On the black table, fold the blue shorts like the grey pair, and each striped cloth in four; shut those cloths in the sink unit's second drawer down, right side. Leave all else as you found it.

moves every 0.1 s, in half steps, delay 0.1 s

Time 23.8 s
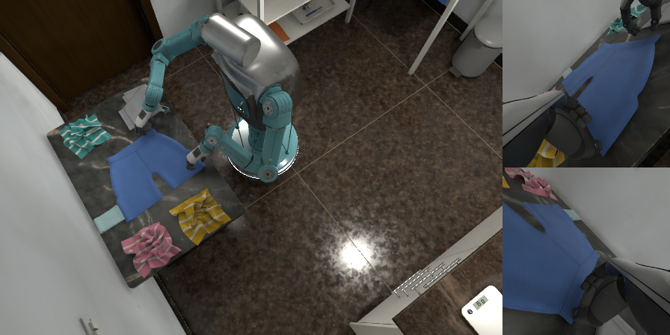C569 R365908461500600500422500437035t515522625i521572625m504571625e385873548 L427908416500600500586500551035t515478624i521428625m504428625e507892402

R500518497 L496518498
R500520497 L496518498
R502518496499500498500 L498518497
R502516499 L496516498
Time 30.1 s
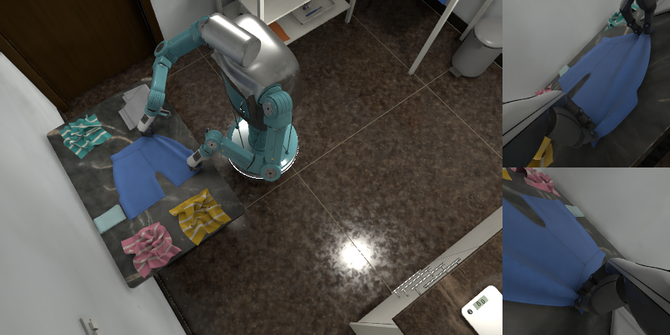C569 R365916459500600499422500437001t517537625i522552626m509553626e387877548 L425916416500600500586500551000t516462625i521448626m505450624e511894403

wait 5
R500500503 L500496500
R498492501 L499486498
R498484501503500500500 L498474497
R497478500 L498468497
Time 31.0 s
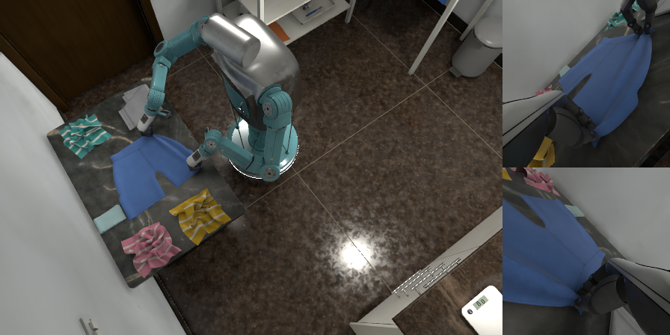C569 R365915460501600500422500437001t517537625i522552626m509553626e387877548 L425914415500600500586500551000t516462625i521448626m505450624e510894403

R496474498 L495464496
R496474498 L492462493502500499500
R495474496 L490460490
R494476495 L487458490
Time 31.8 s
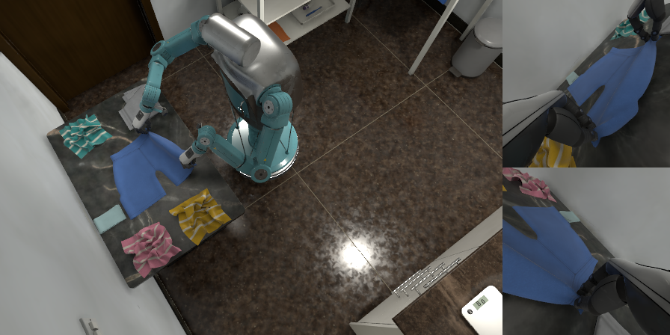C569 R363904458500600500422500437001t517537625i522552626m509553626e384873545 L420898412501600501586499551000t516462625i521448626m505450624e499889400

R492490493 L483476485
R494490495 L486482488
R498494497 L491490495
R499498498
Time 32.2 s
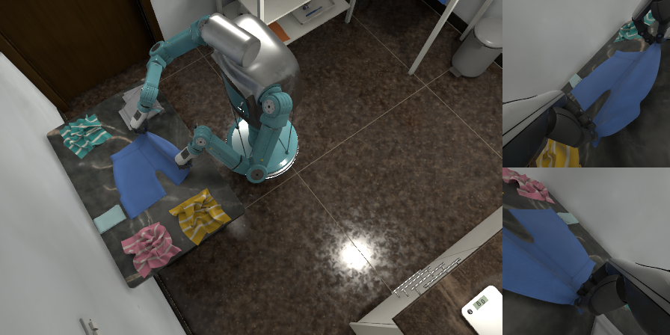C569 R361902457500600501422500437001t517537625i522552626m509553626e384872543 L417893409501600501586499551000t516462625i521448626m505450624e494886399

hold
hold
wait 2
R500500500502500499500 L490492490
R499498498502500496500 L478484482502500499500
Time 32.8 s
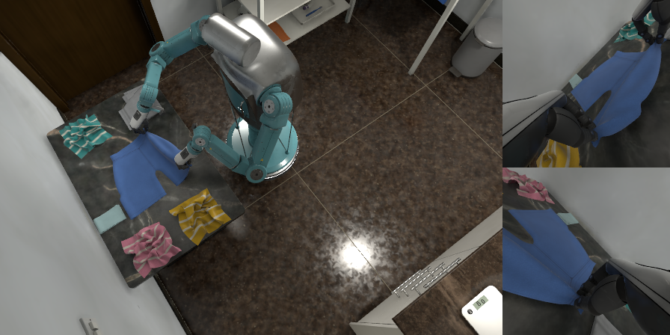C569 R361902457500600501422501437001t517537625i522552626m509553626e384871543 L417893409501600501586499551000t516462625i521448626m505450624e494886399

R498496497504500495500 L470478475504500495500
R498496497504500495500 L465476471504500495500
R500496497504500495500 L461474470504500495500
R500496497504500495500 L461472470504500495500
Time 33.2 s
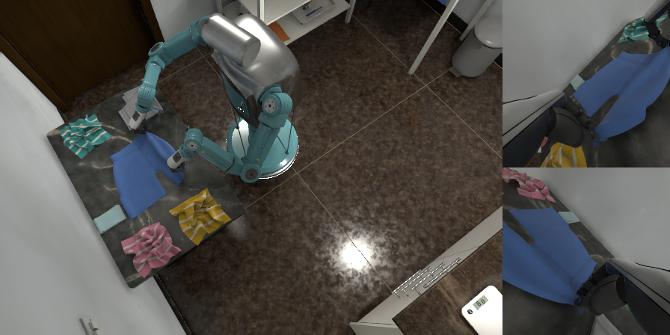C569 R361901456504600503422505438001t517537625i522552626m509553626e383871541 L410888403504600503586495551000t516462625i521448626m505450624e487881397

R498496497504500495500 L466476473502500496500
L476482478502500499500
R499498498 L486490488
L495496496500500500500
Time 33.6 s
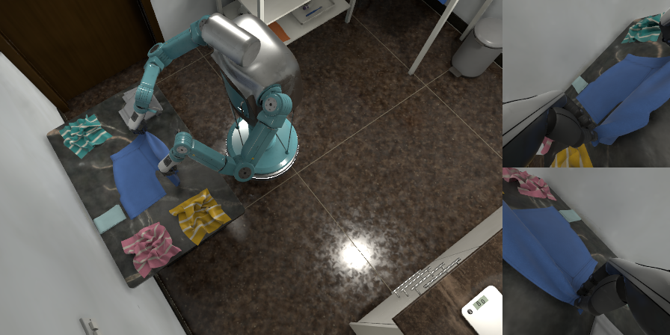C569 R361900456507600505422509438001t517537625i522552626m509553626e383870539 L404883398507600505586492551000t516462625i521448626m505450624e480875396

hold
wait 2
L502500499
B504501500
B515501500
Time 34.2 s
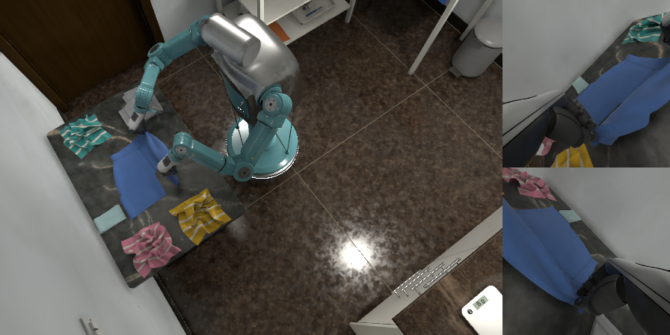C569 R361900456507600505422508438001t517537625i522552626m509553626e383870539 L403883398507600505586492551000t516462625i521448626m505450624e480875396

B530501500
R496504498502500499500 B543502501
B550502501
B549502500
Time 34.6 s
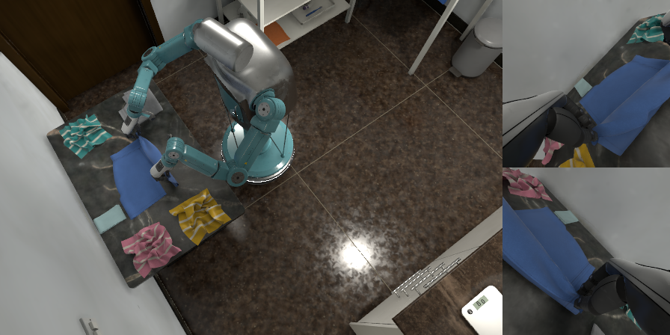C569 R352900448507600505422508438001t517537625i522552626m509553626e373870532 L394883391507600505586492551000t516462625i521448626m505450624e471875389

B541502500
B527501501
B510500501
hold
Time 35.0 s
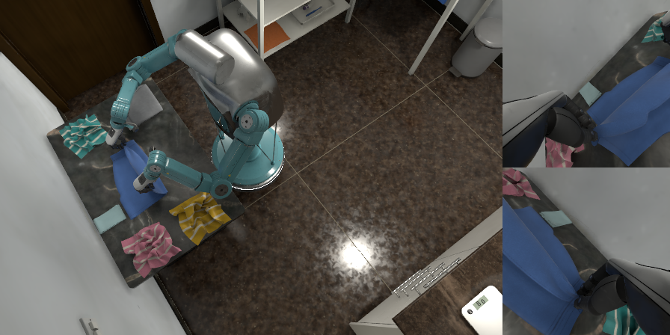C569 R337901436507600506422509438001t517537625i522552626m509553626e359870520 L380884379507600505586491551000t516462625i521448626m505450624e456875378

hold
hold
hold
hold
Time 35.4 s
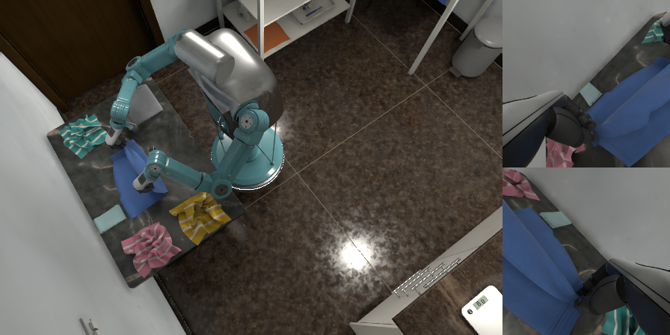C569 R338900437507600505422509438001t517537625i522552626m509553626e359870520 L380883379507600505586492551000t516462625i521448626m505450624e456875378

hold
hold
hold
hold
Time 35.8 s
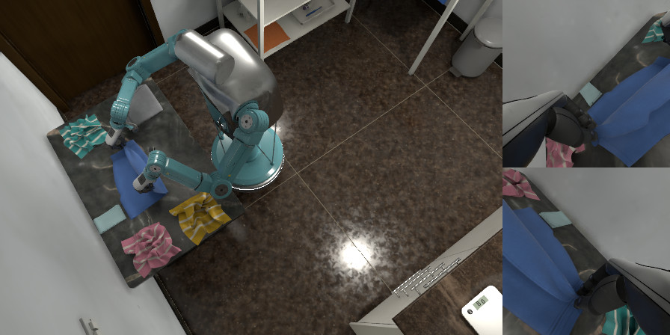C569 R338900437507600505422509438001t517537625i522552626m509553626e359870520 L380883379507600505586492551000t516462625i521448626m505450624e456875378

R499502498502500499500 L494504495502500499500
R496504498502500496500 L484510489502500496500
R496504498504500495500 L478514484504500495500
R496506498504500495500 L475516484504500495500
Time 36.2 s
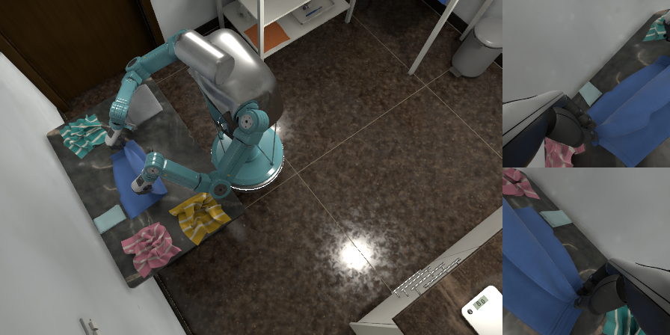C569 R337901437509599507423511438001t517537625i522552626m509553626e359869520 L378885378509599506585489551000t516462625i521448626m505450624e455874378

R496508498504500495500 L475518484504500495500
R493508498505500494500 L474522482505500494500
R492508496505500494500 L473526478505502494500
R494510495505500494500 L473528478505502494500
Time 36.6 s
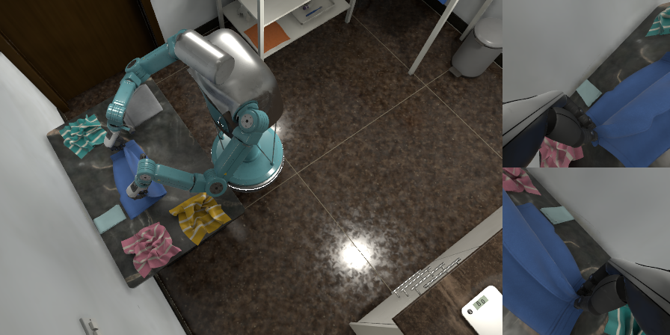C569 R336902436513599510423517438001t517537625i522552626m509553626e359869517 L372889374514599510585483550000t516462625i521448626m505450624e451872379

R494512495504500492500 L474530480505500494500
R492512496505500491500 L475532481505500494500e483478501
R494512495507500492500 L478534482505500494500e485474494
R496512495505500494500 L482532481505500494500
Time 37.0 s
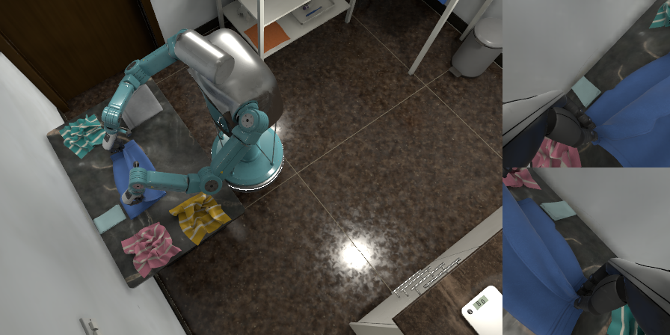C569 R335905435519597514424524439001t517537625i522552626m509553626e359868514 L367896370519597514584476549000t516462625i521448626m505450624e447868380

R495510496504500495500 L485530484505500494500
R494508495504500495500 L486526488504500495500
R496508495504500495500 L488524491502500496500
R498508497505500496500 L491522492502500496500
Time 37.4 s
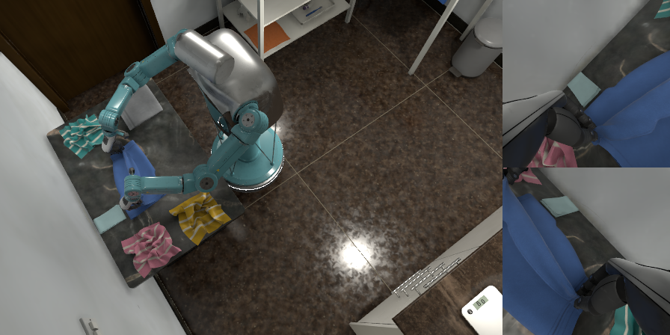C569 R334907434524596517426529440001t517537625i522552626m509553626e359867511 L364902367524596517583470548000t516462625i521448626m505450624e443864381

R497506500 L494512495502500499500
hold
hold
hold
hold
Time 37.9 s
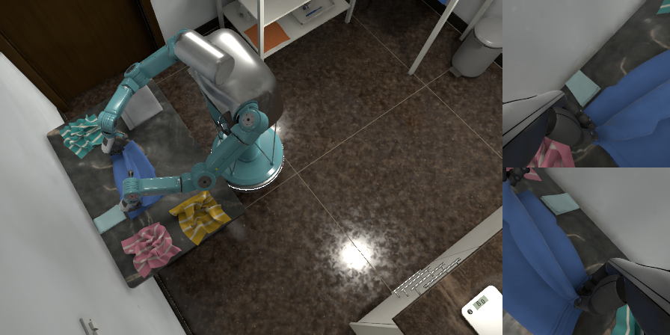C569 R334908434525595518426531440001t517537625i522552626m509553626e359867509 L363905366525595518582469548000t516462625i521448626m505450624e441862382

R499502498 L499504498
R498506497500500497500 L496510495
R496508498 L495514494500500497500
R495508496500500497500 L494518492
R495510496503500498500 L491518492502500499500
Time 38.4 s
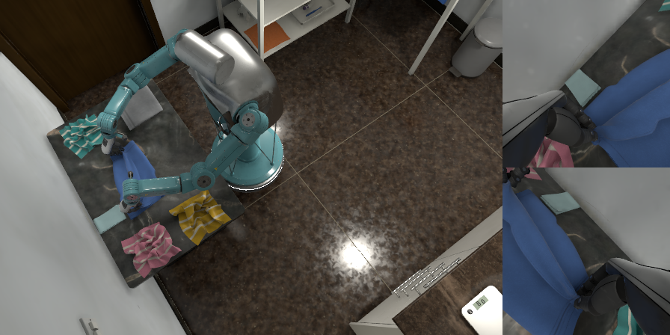C569 R333909434526595518426532440001t517537625i522552626m509553626e359867509 L362906365526595518582468548000t516462625i521448626m505450624e440862383

R495508496503500498500 L493518491502498499500
R496508498 L494514492500500497500
R498506497 L496512495500500497500
L498506497
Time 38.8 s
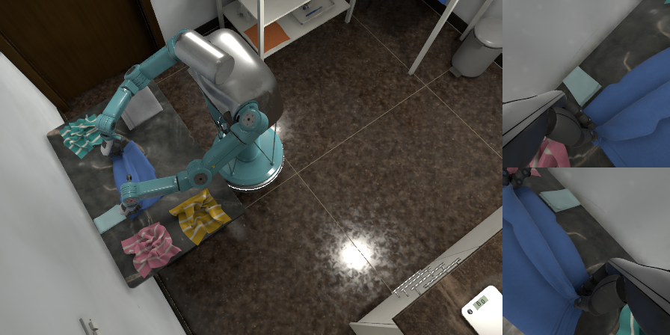C569 R332911433528594520427534441001t517537625i522552626m509553626e360867507 L361910364527594519581467548000t516462625i521448626m505450624e437859385

hold
hold
hold
hold
R497500500 L498500497t504460479i497527486
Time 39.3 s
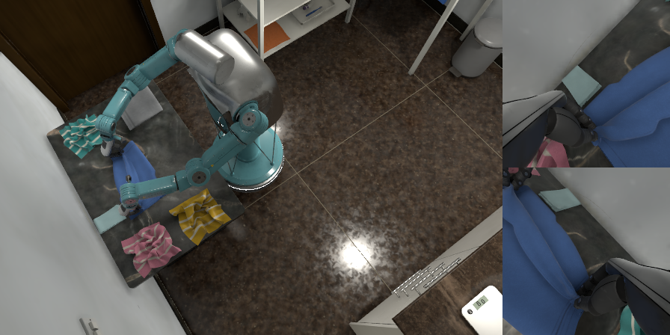C569 R332911433527594520427534441001t517537625i522552626m509553626e360867506 L361911363528594520581466548000t516462625i521448626m505450624e436858386

R494498499t502529486i498486493m496493495 L495500496t503471487i498518492m499504497
R493498498t499506496i500503499m496507500 L492498496500500503500t500494496i500497499m499491500
R495498496498500501500t498489499i499514500m496513500 L494498495t499511499i500484499m499487500
R495500496497500502500t499485500i500518500m498516500 L495498494498500504500t499515499i499487498m500481501
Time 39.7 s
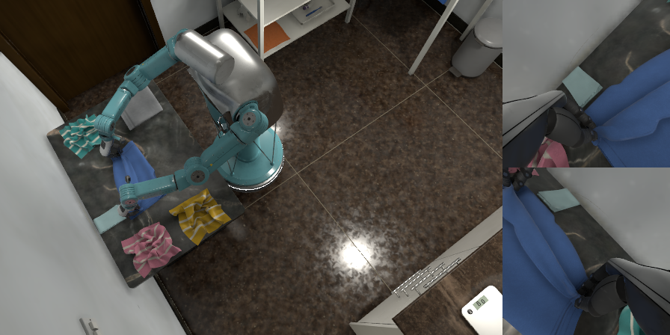C569 R331911432527594519427534441003t516538624i522556626m505556625e360866506 L359911363527594520581467548001t516462624i522446626m504446624e435857386

R494500495498500504500t499483500i499515499m499513500 L494498495496502505500t499518500i499482499m500484501
R494500495498500504500t500492500i500507499m500506500 L494500495t500509500i500492500m500492501
R494498495497500502500t500498500i500500499 L494500495497500502500t500502500i500497500
R494500495495500504500t500502500i500498500 L492498496496500505500i500501500m500501500
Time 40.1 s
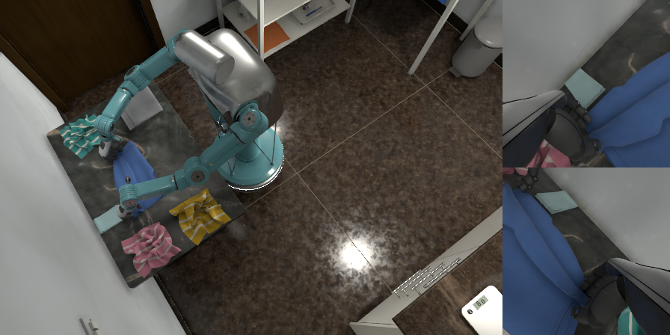C569 R330911431525595518426530440033t515523624i521571625m504570625e360866506 L358911361525595518582470548034t515478624i521429625m504429625e435856386

R492500493496500505500 L492500493496500505500m500501500
R492500493496500505500t500501500 L492500493496500505500
R491500495496500505500 L491500495496500505500
R491500495496500505500 L492500493496500505500
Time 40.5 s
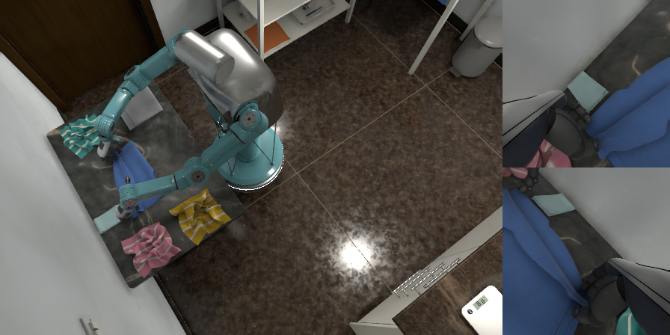C569 R328911430522596515425526440031t515524624i521569625m504570625e360867506 L356911360521597515584475549031t515476624i521430625m504430625e435857386

R492500493496500505500 L492500493496500505500
R492500493496500505500 L492500493496500505500
R492500493496500505500 L492500493496500505500
R494500495496500505500 L494500495496500505500
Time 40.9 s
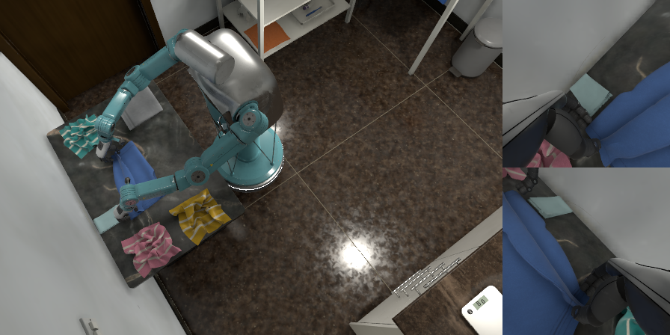C569 R326911428518598512424522439031t515524624i521569625m504570625e360867506 L354911359517598513584479549031t515476624i521430625m504430625e435857386

R494500495496500505500 L494500495495500504500
R494500495 L495500496495500504500
R495500496497500502500 L493500498498500504500
R496500495497500502500 L495500496498500504500
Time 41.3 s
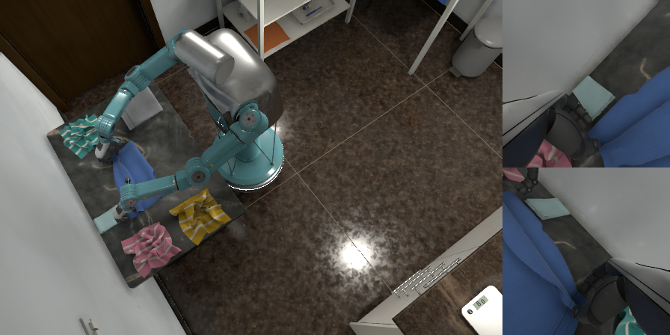C569 R324911427515598510423518439031t515524624i521569625m504570625e360867506 L353911357514599510585483550031t515476624i521430625m504430625e436858386

R495500496498500504500 L495498496
R496500498498500504500 L498500497497500502500
R498500497 L496500498
R499500498498500501500
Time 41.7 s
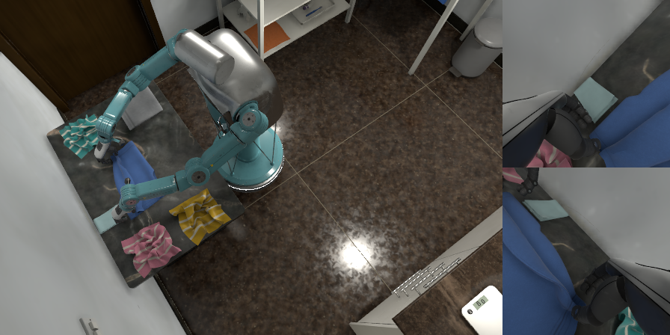C569 R323911426512599509423515438031t515524624i521569625m504570625e360867506 L352911357512599508585486550031t515476624i521430625m504430625e436858386

hold
hold
hold
R498502494498500501500t500494500i500506500m500506500 L502492499500500503500
R496504488498498504500t500493500i500507500m500507500 L503482498
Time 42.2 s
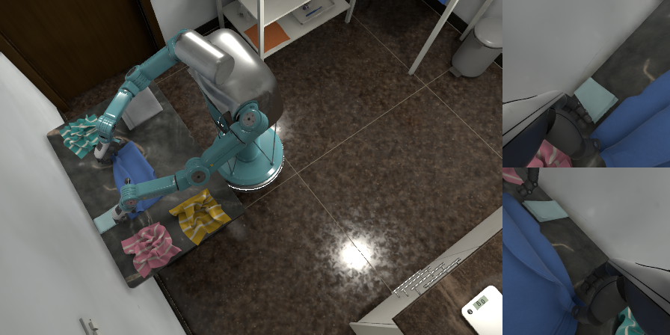C569 R323911426512599508423514438031t515524624i521569625m504570625e360868506 L351911357512599508585486550031t515476624i521430625m504430625e436858386

R496506485496498505500 L505478496500502503500
R498506484496498505500i500503500 L506476495498504501500
R498506484496498505500 L506476495497504502500
R498504481496498505500 L506476495498502504500
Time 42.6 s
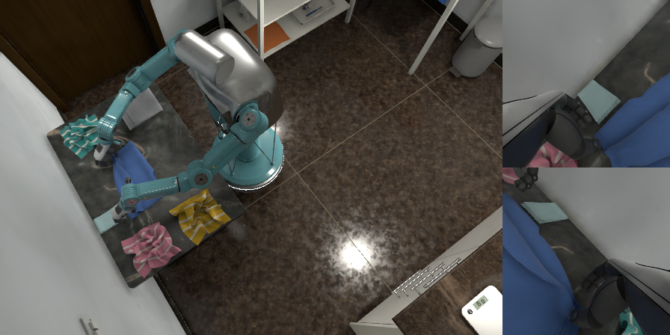C569 R322912423509599506423511437044t515518624i521576625m504577625e361868505 L352906356510599507586488549031t515476624i521430625m504430625e438859384

R500504480495498506500 L511476494500502503500
R501502479495498506500 L514476495500504503500
R504502479495498506500 L515476493498506504500
R504502476495496506500 L517476492498506504500
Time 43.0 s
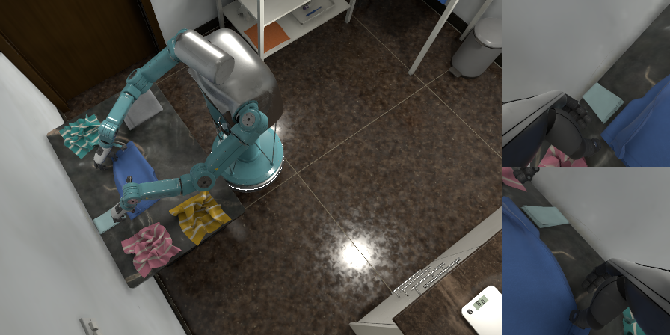C569 R322913419504600503424505435045t515517624i521576625m504577625e362868502 L354901355507600506588491547031t515476624i521430625m504430625e442861381

R506502475496496505500 L521476491498506504500
R509500473496498505500 L525476490498506504500
R511500471496498505500 L534476489497508502500
R511500471496496505500 L537478489498508504500
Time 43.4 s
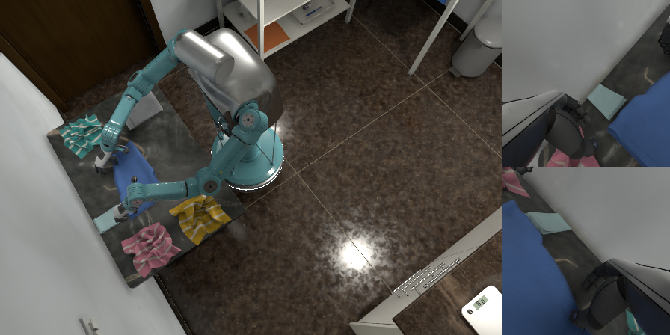C569 R323913413500600500425500434045t515517624i521576625m504577625e363869499 L359896353504600503590495543031t515476624i521430625m504430625e447863377

R512498470496496505500 L538480490498508504500
R511500469496498505500 L539482492498508504500e543508474
R513500467496498505500 L538486496498508504500
R511500469496496505500 L534488499498508504500
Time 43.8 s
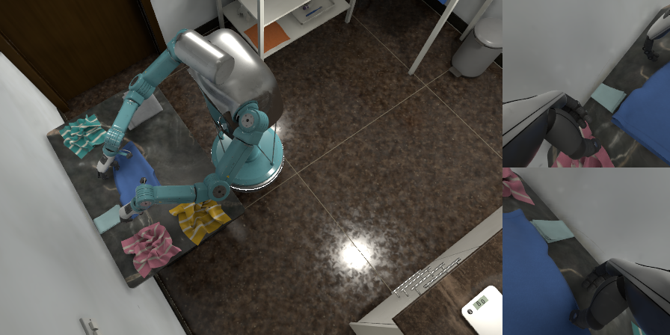C569 R325913407496600498427496432045t515517624i521576625m504577625e366869495 L367891350501600501593499538031t515476624i521430625m504430625e456866371

R512500470496496505500 L533490500498510501500
R512500470 L530492499500510500500
R512500470497498502500 L528494501502510499500
R512500473 L528494501502510499500
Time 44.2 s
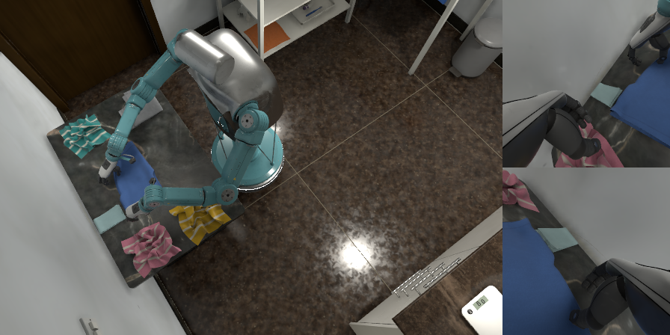C569 R328913400493600496428492431045t515517624i521576625m504577625e368868490 L374889350499600500595501531031t515476624i521430625m504430625e463868368

R512500476500498503500 L527496502500510500500
R512498476500498503500 L525496503500508500500
R510500477498498501500 L524498502500508500500
R510500477498498501500 L521498504500508500500
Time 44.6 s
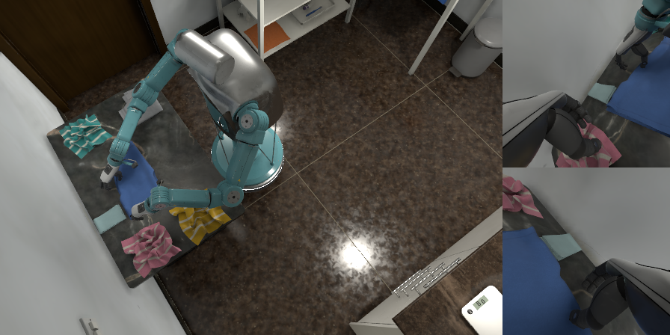C569 R330913394491599495430490430045t515517624i521576625m504577625e371867485 L380888351499600500597501524031t515476624i521430625m504430625e469868366

R510500480 L520500502502506499500
R508500481498500501500 L518498501502506499500
R504500489498500501500 L511500501
L504500502
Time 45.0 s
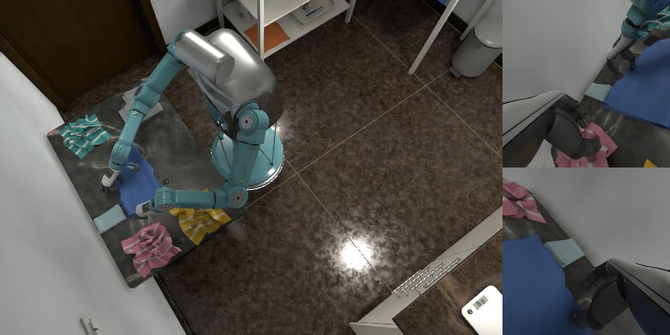C569 R332913389491599494430489429045t515517624i521576625m504577625e373866481 L384887351499600500598500519031t515476624i521430625m504430625e473869365

hold
hold
R502478506500498500500e486492511
R501456512502496499500e476486518
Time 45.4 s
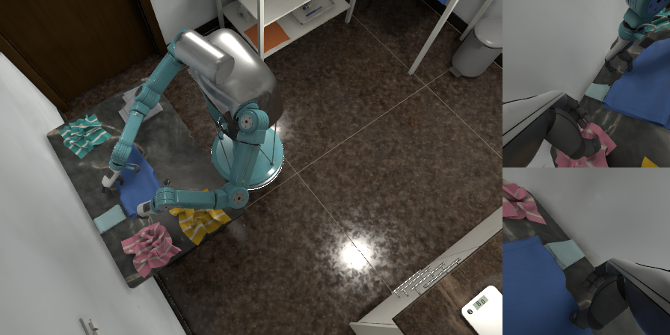C569 R333912389490599493430489429045t515517624i521576625m504577625e373866480 L385887351500600500598500519031t515476624i521430625m504430625e473869365

R501446517503496498500
R500450520503494498500
R498452527502492499500
R497456535502492499500
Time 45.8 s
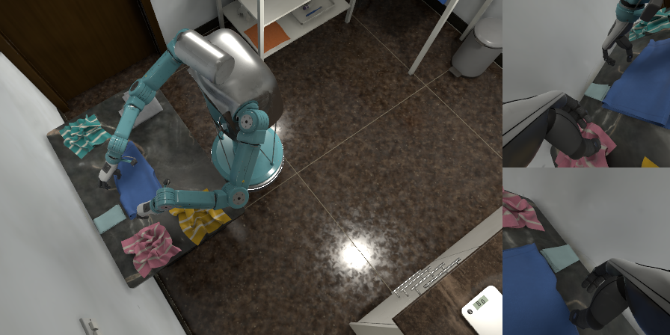C569 R333901393492599494433490426045t515517624i521576625m504577625e368863485 L385887351500600501598500519031t515476624i521430625m504430625e473869365

R497458548502490499500
R494458561502486499500
R491460576502484499500
R490462589502484499500
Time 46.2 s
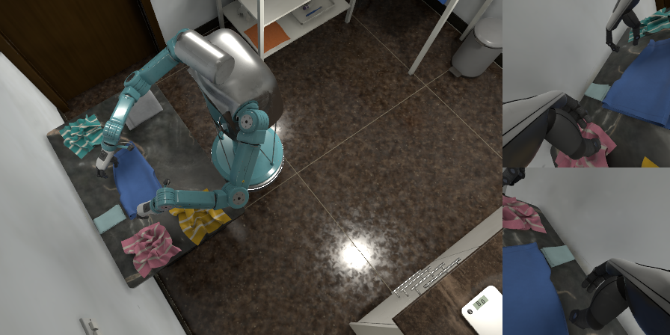C569 R332892405492600494440491420045t515517624i521576625m504577625e362863495 L385887351500600501598500519031t515476624i521430625m504430625e473869365

R489468597503484500500e468496596
R487472601503484500500e473492599
R489480600502484499500e483494599
R491488599502484499500e491494596
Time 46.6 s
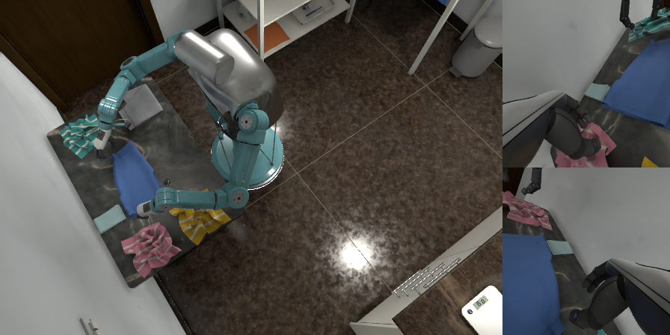C569 R330885426492600495450491414045t515517624i521576625m504577625e355862515 L385887351500600501598500519031t515476624i521430625m504430625e473869365

R493492595503484500500
R494494591503484500500
R495494585502484499500
R496494582502486499500
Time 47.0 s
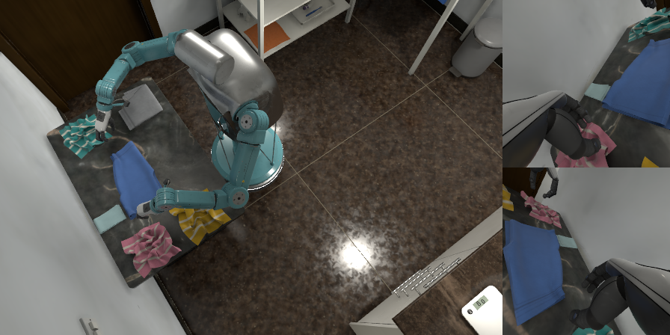C569 R328883446492600495461492408045t515517624i521576625m504577625e355861535 L385887351500600501598500519031t515476624i521430625m504430625e473869365

R496496576500488500500
R497498571500490500500
R498500562503490500500
R499498557503490500500
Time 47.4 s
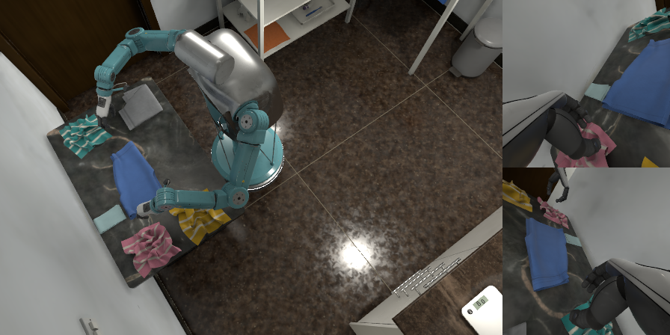C569 R328882462492600494469492405045t515517624i521576625m504577625e358857552 L385887351500600501598500519031t515476624i521430625m504430625e473869365

R497498555502492499500
R498500550500492500500
R499500528
R500500510
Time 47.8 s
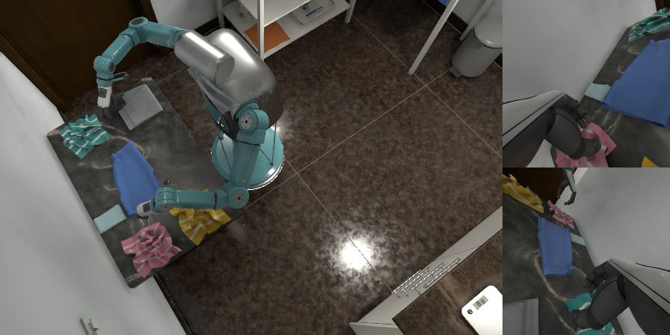C569 R328882473492600494476493403045t515517624i521576625m504577625e362853563 L385887351500600501598500519031t515476624i521430625m504430625e473869365

hold
hold
B500499500
B502491500
B506477501
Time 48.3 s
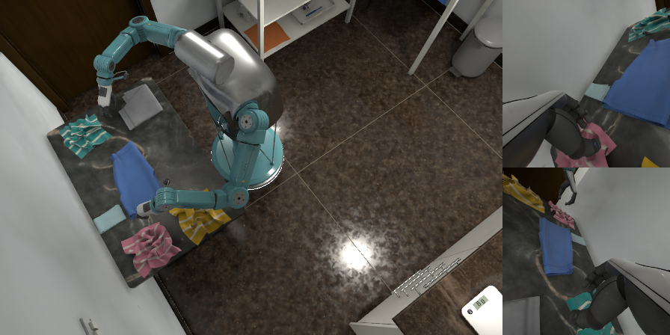C569 R328882474492600495476493403045t515517624i521576625m504577625e362852564 L385887351500600500598500519031t515476624i521430625m504430625e473869365

B510462501
B513453501
B513453501
B511460501
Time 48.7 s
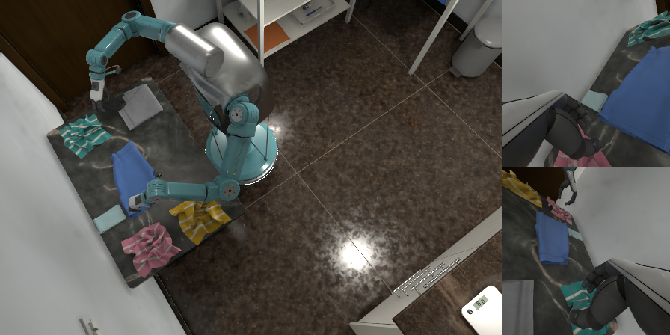C569 R316882483492600495476493403045t515517624i521576625m504577625e350852574 L373887361499600501598500519031t515476624i521430625m504430625e462869375

B508472501
B503488501
hold
hold
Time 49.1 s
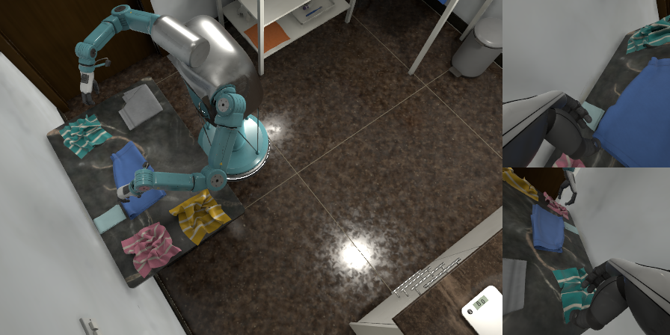C569 R305883492493600494476493403045t515517624i521576625m504577625e339852582 L363887370500600500598500519031t515476624i521430625m504430625e451869383

hold
hold
hold
hold
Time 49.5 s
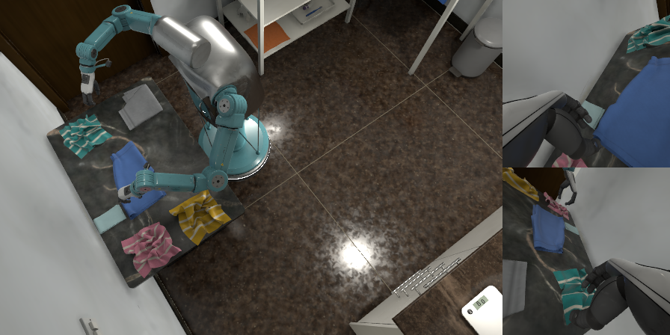C569 R306882491492600495476493403045t515517624i521576625m504577625e340852582 L364887369500600500598500519031t515476624i521430625m504430625e452869383

L494500518500508500500t500504501i500496501m500495500
L486500534500516500500
L485500542500520500500t500504500
L483500546500522500500i500498500
